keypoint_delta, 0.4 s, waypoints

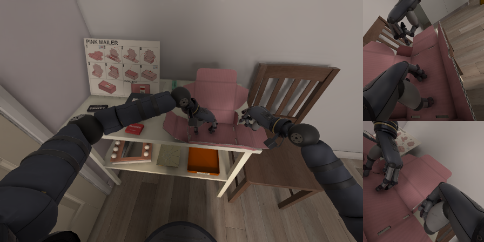R 265 450 421, -25 85 47, -41 -53 74, 0, tips 21 44 80, 17 47 124, 6 44 74, -10 40 66, -22 38 60. L 102 495 402, 0 100 0, -98 0 -21, 49, tips 15 -15 125, 24 -79 126, 6 -79 126, -10 -40 66, -21 -39 59. Base. Head 6 47. Camera 1273, 0 73 68, 100 0 0

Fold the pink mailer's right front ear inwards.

R558498463500513465493518463t501500500i500501500m500500500r500500500l500500500 L501513501487499497504502500t500503499i500494500m501495501r500500500l500500500 B500500500 E500500
